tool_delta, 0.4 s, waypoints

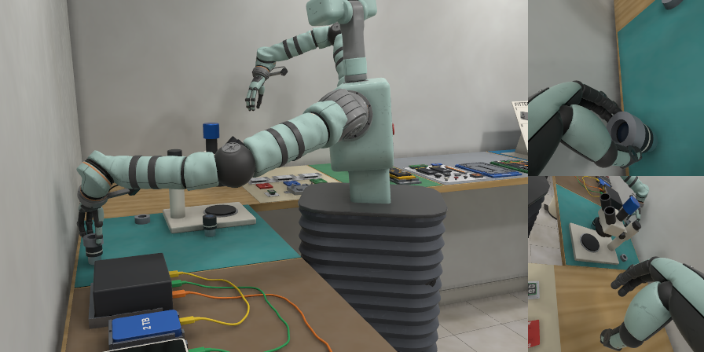R -28 160 1812, 1 100 0, -50 0 -86, 49, tips 1 11 102, 18 73 106, 3 73 105. L -408 400 1093, 0 100 -1, 68 0 -74, 40, tips 13 -11 104, 18 -63 106, 3 -63 105. Base. Camera 464, 0 23 97, 100 1 0

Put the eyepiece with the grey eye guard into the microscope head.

R500500500499500500499t500500500i500500500m500500500 L500500480500500499483t503466490i499522493m501513496 B500500500
